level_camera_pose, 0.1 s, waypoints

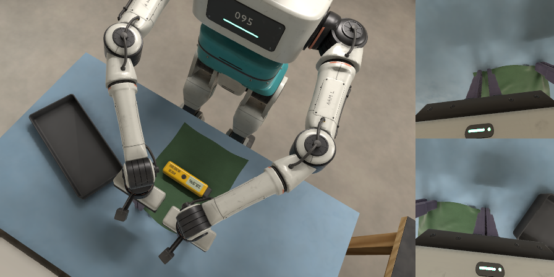R -94 892 142, -7 99 -11, -85 -1 52, 2. L 41 893 58, -3 100 -4, -86 0 52, 16. Base. Camera 906, 11 92 38, 99 -12 0
R477723286493599489415499552002 L510723264497600496414500552016 B500500500

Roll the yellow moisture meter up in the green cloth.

R477724285493599489416500554002 L510724265497600496415500552001
